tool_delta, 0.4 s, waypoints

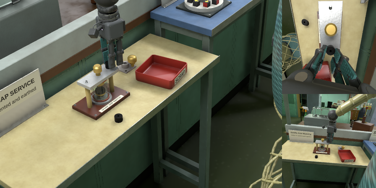R -136 784 1318, -1 100 -1, -55 0 83, 24. Base. Camera 918, -3 58 82, 100 6 0

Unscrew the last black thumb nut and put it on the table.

R505511500500500402476 B500500500
